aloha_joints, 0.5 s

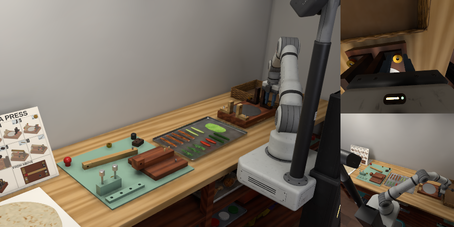R joints 52 52 73 0 55 -138, 470 -524 82, 0 -1 -100, -100 6 0, 33. Torso joints 560. Base. Camera -616 1355 890, 66 -64 -40, -69 -73 4
[0.907, 0.908, 1.272, -0.001, 0.954, -2.416, 0.30, 0.560, 0.000, 0.000, 0.000]

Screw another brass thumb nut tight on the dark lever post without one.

[0.908, 0.906, 1.274, 0.000, 0.954, -2.601, 0.00, 0.560, 0.000, 0.000, 0.000]
